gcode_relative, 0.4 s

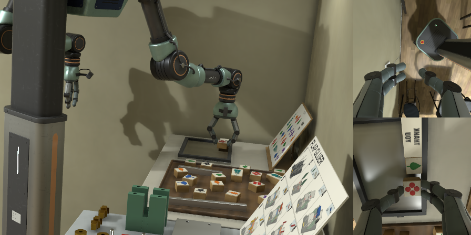R 487 -311 55, -1 0 -100, 54 -84 0, 31, tips 0 -24 145, 12 24 146, -12 24 146. L 220 230 118, 0 0 -100, -82 -58 0, 25, tips 0 22 145, 12 -21 146, -12 -21 146. Base. Camera -1165 -1409 560, 76 61 -21, 64 -77 9

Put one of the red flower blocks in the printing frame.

T1 G91 G1 X7.0 Y-1.1 Z-15.6 A0.0 B-0.3 C0.1 S15.9
T2 G91 G1 X-0.3 Y-0.4 Z0.2 A0.0 B0.0 C0.0 S26.0
